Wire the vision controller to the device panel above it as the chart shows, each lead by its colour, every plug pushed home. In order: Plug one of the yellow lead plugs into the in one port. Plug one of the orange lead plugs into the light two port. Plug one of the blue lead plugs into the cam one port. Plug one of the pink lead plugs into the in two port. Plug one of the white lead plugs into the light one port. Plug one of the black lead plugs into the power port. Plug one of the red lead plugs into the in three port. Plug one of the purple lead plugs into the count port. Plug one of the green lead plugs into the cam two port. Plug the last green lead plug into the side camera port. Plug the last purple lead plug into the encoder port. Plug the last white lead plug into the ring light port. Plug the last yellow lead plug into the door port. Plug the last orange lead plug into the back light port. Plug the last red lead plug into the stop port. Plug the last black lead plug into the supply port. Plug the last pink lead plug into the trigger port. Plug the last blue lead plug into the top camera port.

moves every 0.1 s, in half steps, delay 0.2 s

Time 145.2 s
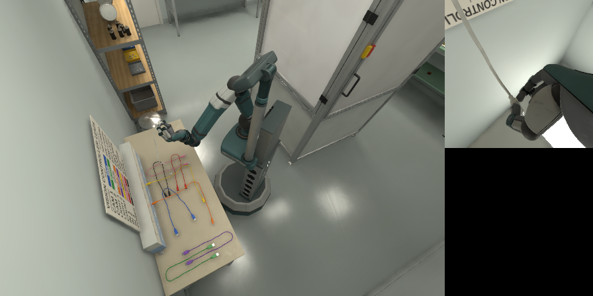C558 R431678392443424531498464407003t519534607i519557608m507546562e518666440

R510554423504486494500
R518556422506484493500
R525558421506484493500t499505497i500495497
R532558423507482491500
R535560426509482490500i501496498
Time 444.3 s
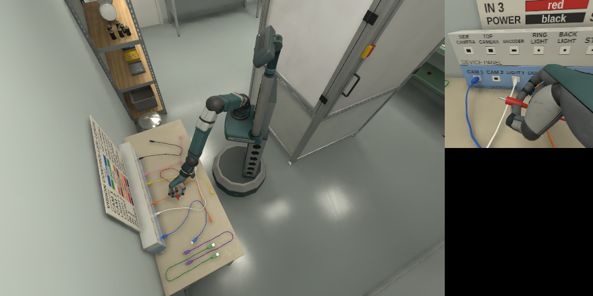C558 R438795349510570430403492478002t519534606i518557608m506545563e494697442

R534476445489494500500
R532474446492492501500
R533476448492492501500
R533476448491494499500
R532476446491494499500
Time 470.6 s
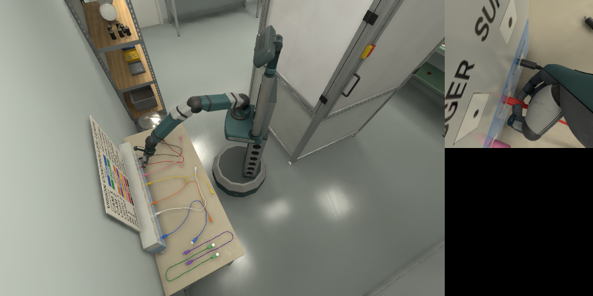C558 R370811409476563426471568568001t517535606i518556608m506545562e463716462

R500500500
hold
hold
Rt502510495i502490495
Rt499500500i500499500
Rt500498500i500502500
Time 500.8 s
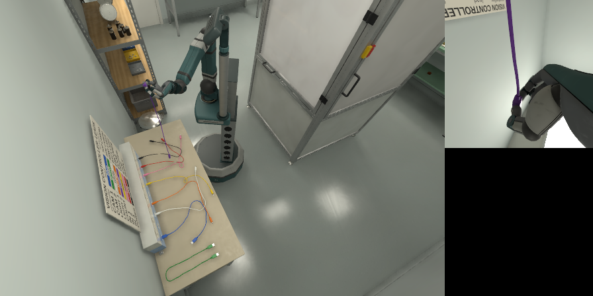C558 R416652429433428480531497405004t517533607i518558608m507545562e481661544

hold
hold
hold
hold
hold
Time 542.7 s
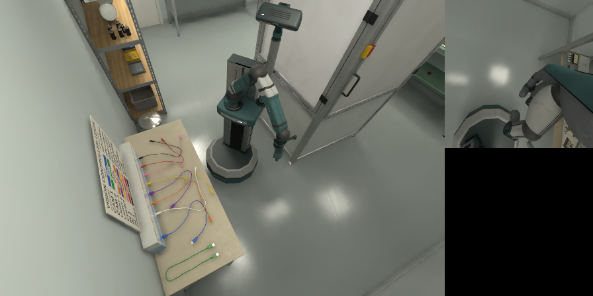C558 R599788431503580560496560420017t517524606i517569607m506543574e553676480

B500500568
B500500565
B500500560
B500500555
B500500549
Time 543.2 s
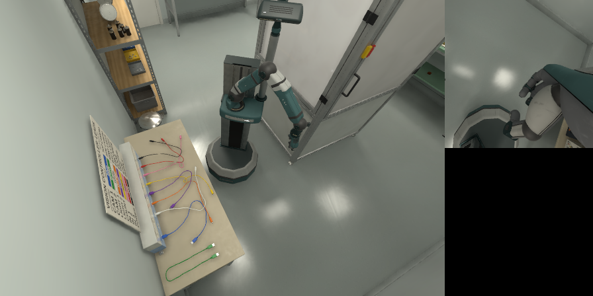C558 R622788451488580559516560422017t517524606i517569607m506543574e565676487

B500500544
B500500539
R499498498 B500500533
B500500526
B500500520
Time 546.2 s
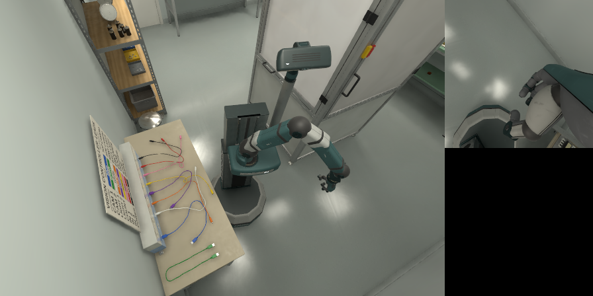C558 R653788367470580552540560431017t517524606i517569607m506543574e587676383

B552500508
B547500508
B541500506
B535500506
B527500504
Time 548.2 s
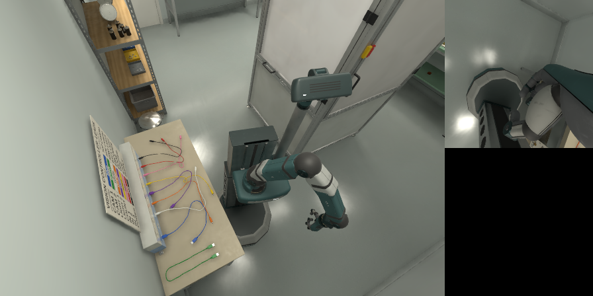C558 R617792321495567574462568437017t517524606i517569607m506543574e580671338

R379518466510576530500
R380518468510580530500
R380518468513582532500
R382518468514584531500
R381518466518582529500
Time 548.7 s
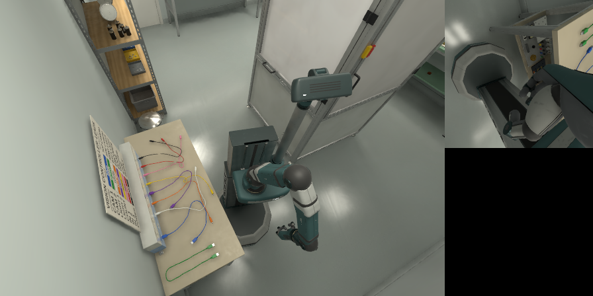C558 R584796310533563571417554490017t517524606i517569607m506543574e567673324

R381518466520580529500
R383520465521576526500
R384520462520572522500
R385520460517564517500
R382522457516558513500
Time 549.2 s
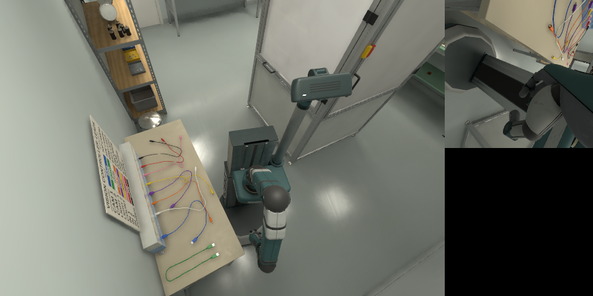C558 R552801299562563546426530560017t517524606i517569607m506543574e545681308

R383522456515552511500
R383522456514546509500
R383522456514542507500
R383522456514538507500
R388522456516534507500
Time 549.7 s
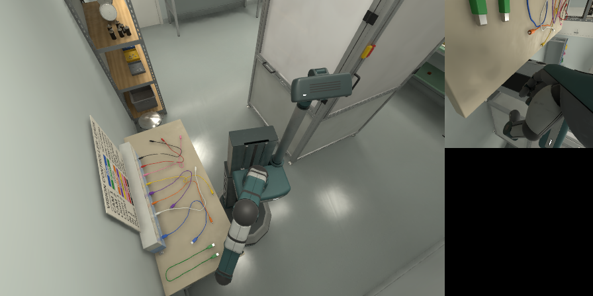C558 R520806287573564523460513591017t517524606i517569607m506543574e519697301

R393522459515528505500
R414518468510522504500
R437512476508516503500
R467506487
hold
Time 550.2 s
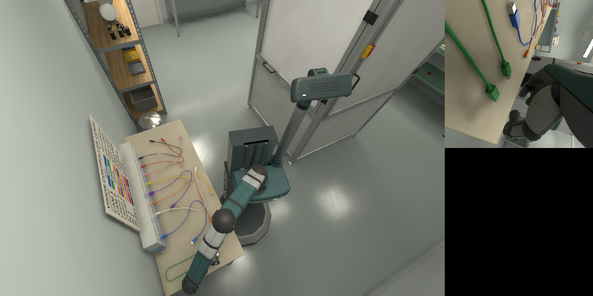C558 R495811277575565513483500598017t517524606i517569607m506543574e503716298

hold
hold
R499500498
hold
R501506497t500501500i500498500
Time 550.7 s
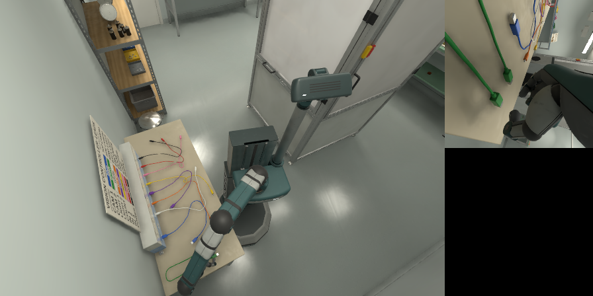C558 R494811277575565512483500599017t517524606i517569607m506543574e502717298

R502516495t501504499i501496499m500500497
R503524490500498500500t500501500i500499500m500501500
R501526491i500501500m500500501
R500526496
R499524498
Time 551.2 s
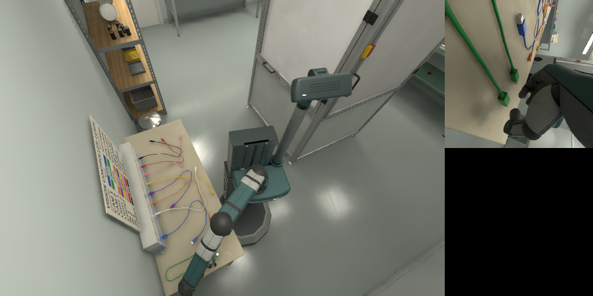C558 R494816275574565513482500598015t517526606i517568607m506544574e502721297

R500522500
R500516500
R500510500
hold
hold
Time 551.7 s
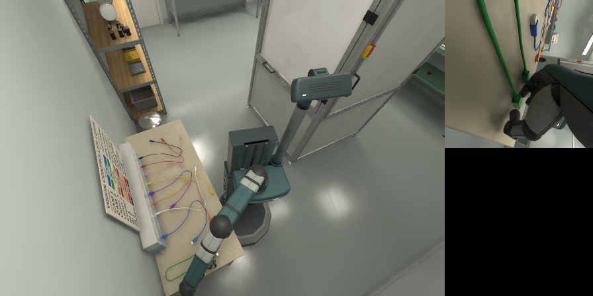C558 R494821275574565514482500598015t517526606i517568607m506543574e501725296

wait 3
R502500499
Ri499501501
R502500499500500500500
hold
Ri500500499
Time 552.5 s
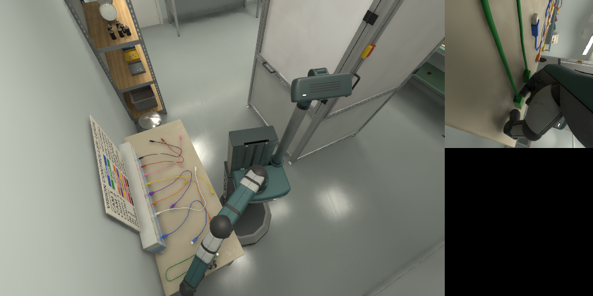C558 R494821275574566514482500598016t517526606i517569608m506543574e502725295

Rt501505500i501494499
Ri501495500
Ri501495500
Ri500495500
Ri500495500
Rt500501500i500495500
Rt500503500i500499500
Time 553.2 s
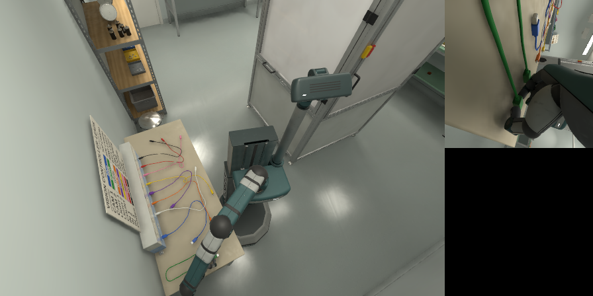C558 R494821275574566514482500598007t518531606i518562608m506543574e502725295

Rt500501499i500498498m500500499
Rt500504498i501495497m500500497
Rt501507496i502492495
Rt501506497m500500497
Rt501507497i502491496m500500497
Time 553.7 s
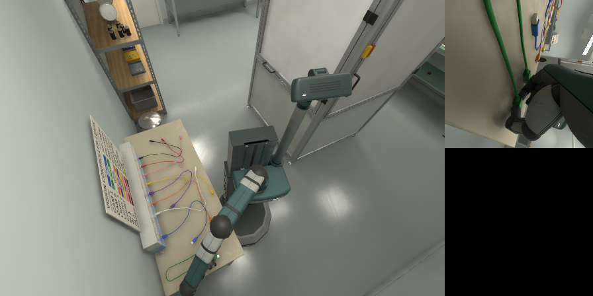C558 R494821275574566514482500598005t518532605i518560607m506543572e502725295

Ri501491496m500500497
Rm500500497
Rm500500497
hold
R500498500t500508496i502489494m500500497
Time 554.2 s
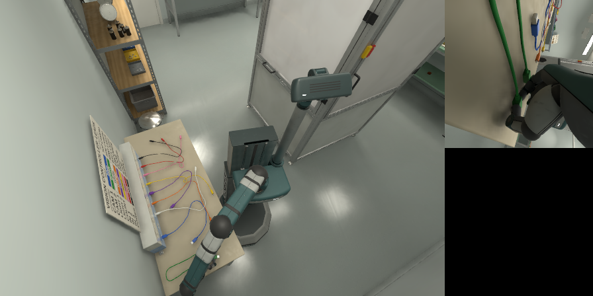C558 R494821275574566514482500598004t519533606i518560608m506543567e502725295

R500490500t500510495i502487493
R500482500t500511495m500501498
R500474500498500501500t500512494i503486492m500501498
R500470500496498500500
R500464500493496499500
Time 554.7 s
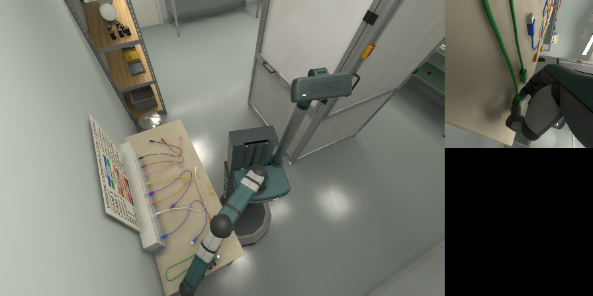C558 R494817275574566513482501598004t518533606i518560608m506544564e502722296

R500460500488496498500
R499460503484494498500
R499462503478490498500
R500464500473488498500
R500466500471486497500
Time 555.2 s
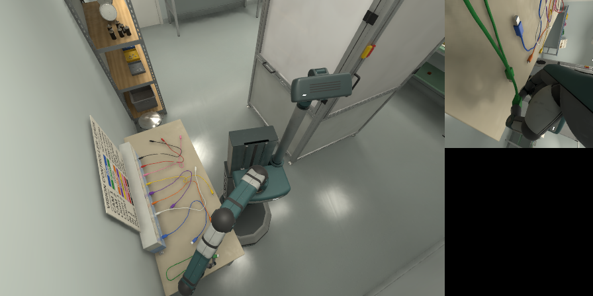C558 R494807275575566508477514596004t518533606i518560608m506544563e504710300

R498468501471484497500
R498468501471482498500
R500468500470482501500
R500468500470482501500
R498468501472480500500
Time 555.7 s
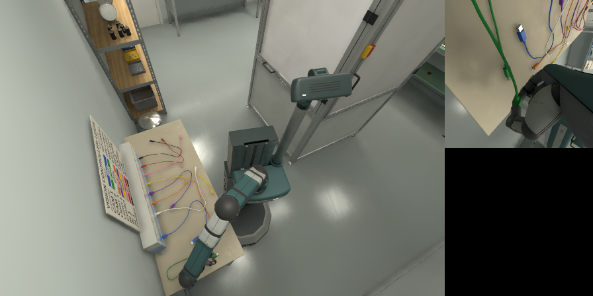C558 R494799275575566502463539584004t518533606i518560608m506544563e508695308

R497468499473480502500
R499468498472480505500
R500468500472478505500
R500468500474478506500
R499468498476478505500
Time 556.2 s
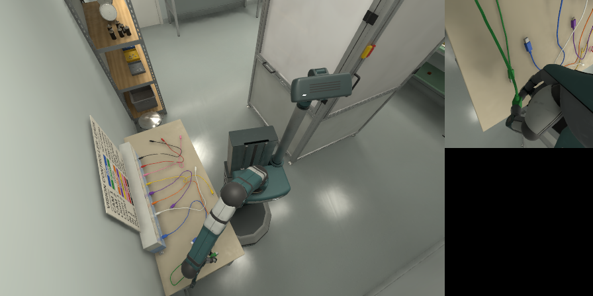C558 R493790275573568498448558562004t518533606i518560608m506544563e514683317

R500468500477476507500
R500468500475476508500
R500468500476476510500
R500468500478476509500
R498468501478474511500
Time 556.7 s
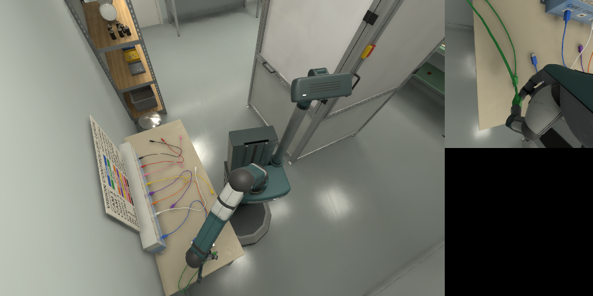C558 R493782274569572498433565535004t518533606i518560608m506544563e521674327

R498468501478474511500
R499468498479474513500
R499468498481474512500
R499466498482474514500
R499464496482474514500
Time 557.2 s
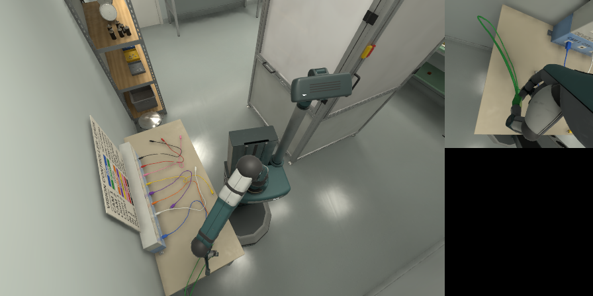C558 R492774274561579500421561504004t518533606i518560608m506544563e528667337

R498464494483472516500
R498466494484472515500
R495464493485472517500
R495462493485470517500
R497462493488470518500
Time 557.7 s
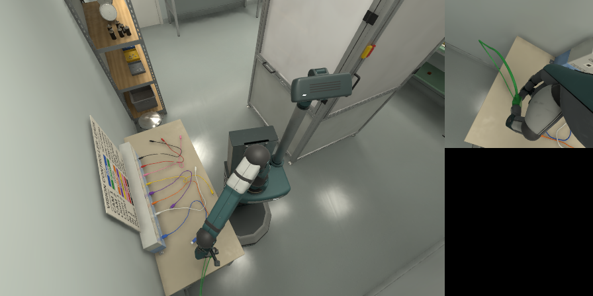C558 R491764273549587501416548474004t518533606i518560608m506544563e535664346

R496464491488472518500
R496464491488472520500
R497462493488472520500
R497462493489474522500
R497464493489474522500
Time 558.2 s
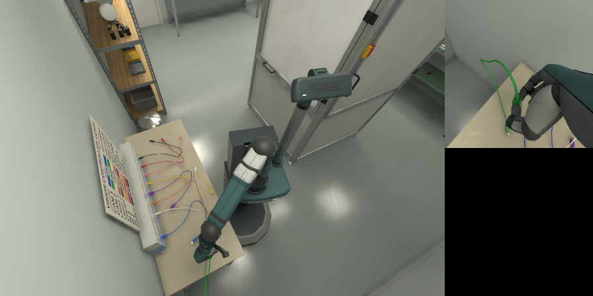C558 R489755271533595502420529447004t518533606i518560608m506544563e541662354

R497464493490472523500
R499464492490474523500
R499464492490474523500
R497464493493474525500
R497464493493474526500
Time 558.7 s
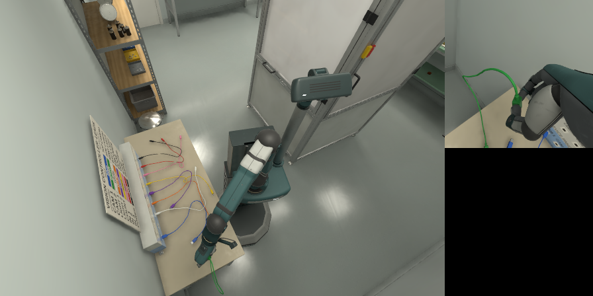C558 R487745269511599499432507427004t518533606i518560608m506544563e547661361

R499464492493476526500
R499464492491478527500
R497464493491478527500
R498466494494478528500
R498468494492480529500
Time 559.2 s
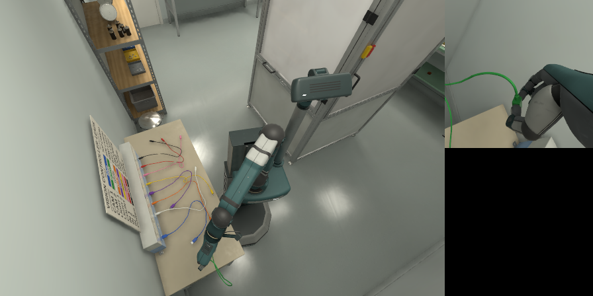C558 R486735267487599492451486414004t518533606i518560608m506544563e551661367

R497468493492482529500
R497466493490482530500
R494468491491484532500
R494468491491486532500
R496470491491486532500
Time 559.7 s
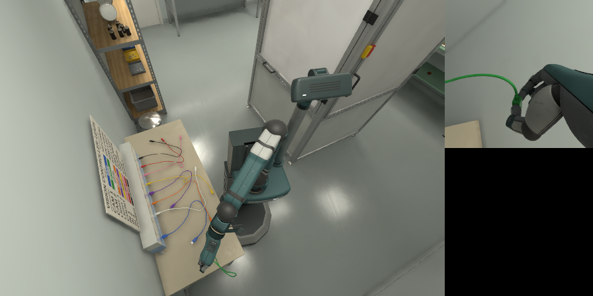C558 R484726264462590480473469409004t518533606i518560608m506544563e555661373

R496470491489488532500
R494470491489490532500
R494470491489490532500
R494472491490490534500
R494470491490492534500
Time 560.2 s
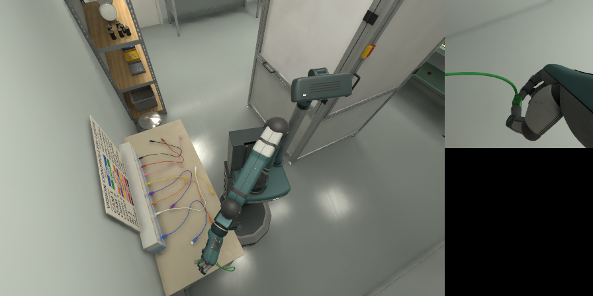C558 R481717262440573467494455411004t518533606i518560608m506544563e557662376

R494470491492494533500t501511495m500501500
R494472490492494533500
R494472490490496534500
R492472490490498534500
R492472490490498534500
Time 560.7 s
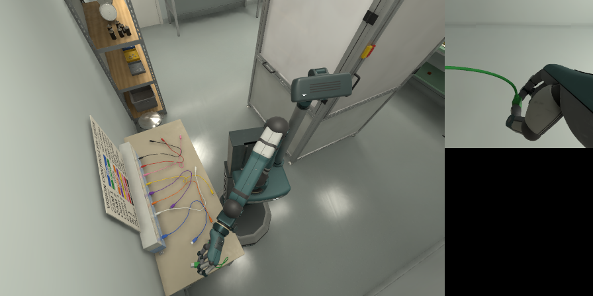C558 R479708259423548458515449415005t518533606i518559608m506545563e556662376

R494472490490500534500
R494472490490500534500
R494472490490502534500
R492474490490504534500
R492472490490504534500
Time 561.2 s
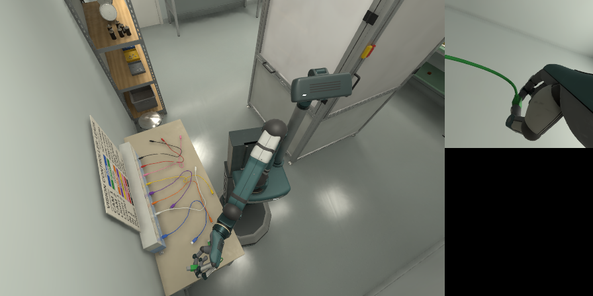C558 R477699256412517455531449420005t518533606i518559608m506545563e553661371

R495470493490506534500
R499472496491506532500
R500482500495504519500
R498494501499502507500
hold
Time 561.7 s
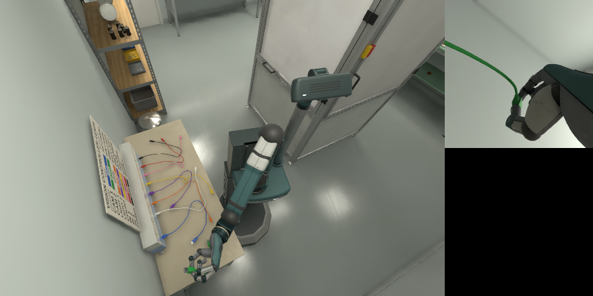C558 R476691255409490459541453422005t518533606i518559608m506545563e550661366

R500500500
hold
hold
R501484504497504514500
R504468509491508527500
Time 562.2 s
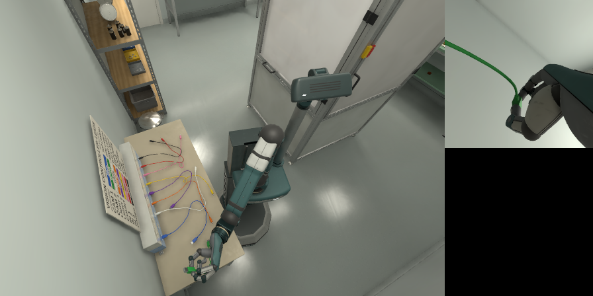C558 R476691255409489459541453422005t518533606i518559608m506545563e550661365

R507462512491510532500
R511460517491512532500
R513458521491512532500
R513458521491514532500
R511458522489516532500
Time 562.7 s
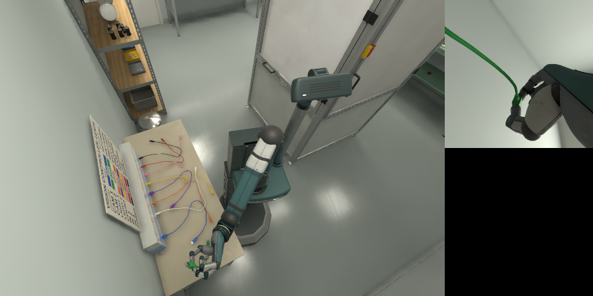C558 R478680259413462469546459421005t518533606i518559608m506545563e549661364

R511458522488516530500
R512458519488516529500
R512456519488518529500
R510456520490520528500
R510456520489520526500
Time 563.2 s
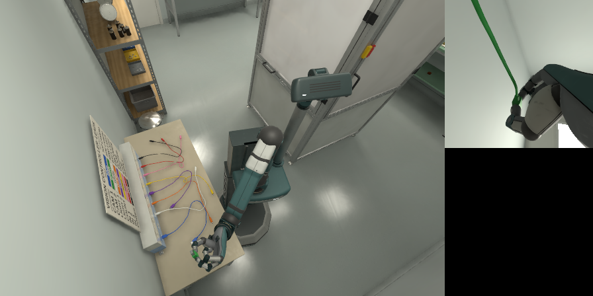C558 R482668265423437487544463418005t518533606i518559608m506545563e548661363

R513458521486518525500
R512460519488518524500
R509464516489518522500
R507470512490516517500
R506476509492512512500
